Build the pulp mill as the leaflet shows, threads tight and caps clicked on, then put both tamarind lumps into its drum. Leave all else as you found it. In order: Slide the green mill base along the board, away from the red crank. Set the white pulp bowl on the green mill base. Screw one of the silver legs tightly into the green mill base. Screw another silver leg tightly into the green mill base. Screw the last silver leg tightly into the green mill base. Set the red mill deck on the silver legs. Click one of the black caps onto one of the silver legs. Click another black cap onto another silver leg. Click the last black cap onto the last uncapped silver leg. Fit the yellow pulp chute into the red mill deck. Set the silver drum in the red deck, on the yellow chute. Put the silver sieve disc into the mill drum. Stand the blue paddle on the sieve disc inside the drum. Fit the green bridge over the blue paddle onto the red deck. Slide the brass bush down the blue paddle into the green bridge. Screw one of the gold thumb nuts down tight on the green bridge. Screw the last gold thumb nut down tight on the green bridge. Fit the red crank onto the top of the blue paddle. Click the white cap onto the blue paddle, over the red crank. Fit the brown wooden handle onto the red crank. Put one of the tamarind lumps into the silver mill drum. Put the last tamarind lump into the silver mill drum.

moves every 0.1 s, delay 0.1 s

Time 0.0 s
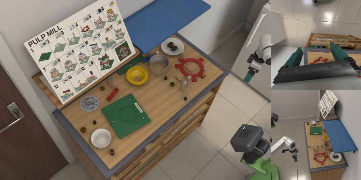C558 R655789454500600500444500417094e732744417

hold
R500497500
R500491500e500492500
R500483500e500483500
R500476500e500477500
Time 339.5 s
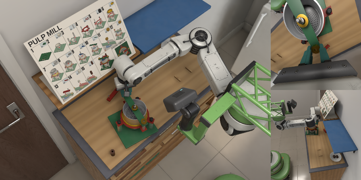C558 R494791425500600499402500481027e575723452

R501500498500552500500
R500500498500546500500
R500500498499537500500e500492498
R500500498499522500500
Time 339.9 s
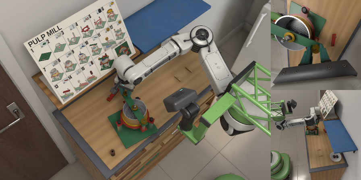C558 R494791425500600499412500548027e575719451

hold
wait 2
R500500498500500500512
hold
hold
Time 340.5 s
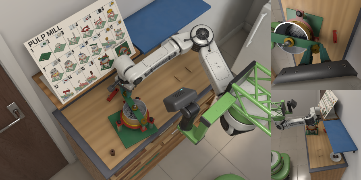C558 R494791425500600499420500560027e575717451

R500500498499499500500
R500500500
hold
R500500500500493500500
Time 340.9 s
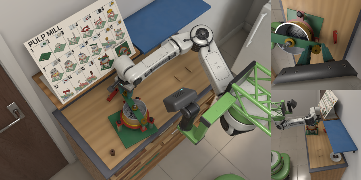C558 R494791425500600499419501559039e575717451

R500500500500480500500
R500500500500466500500e500507502
R501499500500455500500
R501499500500449500500e501510503
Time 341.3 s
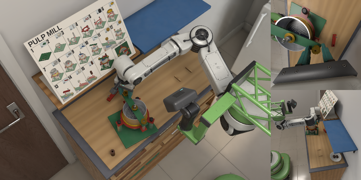C558 R494791425500600499407501536039e575719451

R500500500500448500500
R500500500500448500500e499509502
R500500500500448500500
R500499500500448500500e501507502
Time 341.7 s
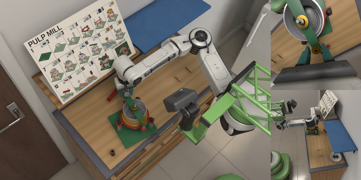C558 R494791425501600499407501464039e575724452

R500500500500448500500
R500499500500447500500e499507501
R500500500500447500500
R500500500500448500500e499507501
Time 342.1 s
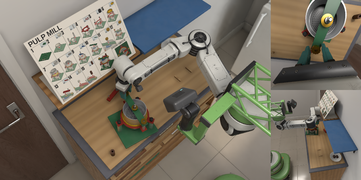C558 R494791425501600500457500409039e574727453

R500500500500448500500
R500499500500448500500e500506501
R501500499500448500500
R500500500500452500500e501505501
